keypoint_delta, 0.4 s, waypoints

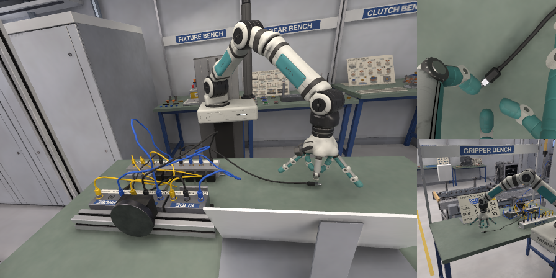R 330 418 549, 0 100 0, 49 0 87, 32, tips 0 -24 132, 111 -36 131, 14 20 132, -14 20 132, -113 -37 129. Base. Camera 473, -4 41 91, 99 11 0

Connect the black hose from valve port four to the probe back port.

R492544506512500502491500498t500502499i501499499m499498499r501498499l502501501 B500500500
